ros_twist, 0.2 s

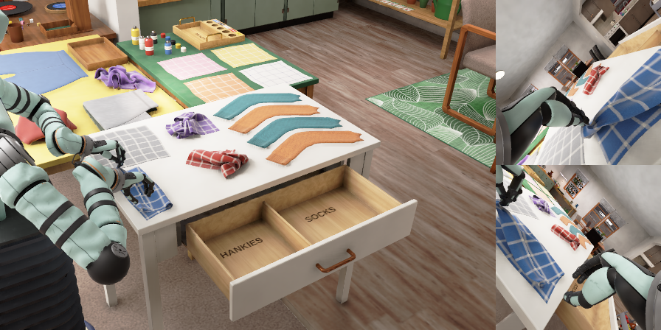R 387 -137 941, 26 5 -96, 95 19 27, 26, tips 13 20 105, 18 59 105, 4 59 105. L 409 96 917, 42 0 -91, -91 -2 -42, 0, tips 9 -39 104, 17 -36 103, 6 -45 107. Base. Camera -6 -1325 1853, 45 71 -55, 85 -52 2

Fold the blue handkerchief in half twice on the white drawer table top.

right_twist: {linear: {x: 0.026, y: 0.041, z: -0.039}, angular: {x: -0.04, y: 0.20, z: -0.11}}
right_gripper: {position: 0.030}
right_thumb: {thumb_x: 0.000, thumb_y: -0.010, thumb_z: 0.000}
right_index: {index_x: 0.000, index_y: 0.010, index_z: -0.001}
right_middle: {middle_x: 0.000, middle_y: 0.011, middle_z: 0.000}
left_twist: {linear: {x: 0.000, y: 0.000, z: 0.000}, angular: {x: 0.00, y: 0.00, z: 0.00}}
left_gripper: {position: 0.000}
left_thumb: {thumb_x: 0.000, thumb_y: 0.000, thumb_z: 0.000}
left_index: {index_x: 0.000, index_y: 0.000, index_z: 0.000}
left_middle: {middle_x: 0.000, middle_y: 0.000, middle_z: 0.000}
cmd_vel: {linear: {x: 0.000, y: 0.000}, angular: {z: 0.00}}
